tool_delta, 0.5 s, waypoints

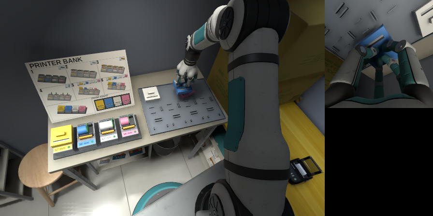R 183 691 626, 0 100 1, -28 -1 96, 10, tips 0 -14 146, 23 -7 146, 7 10 146, -7 10 146, -23 -7 146. Base. Camera 815, 8 83 55, 100 -10 0

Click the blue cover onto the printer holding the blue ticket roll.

R698450496502501499491t500516491i479504489m491482487r508480487l522504488 B500500500
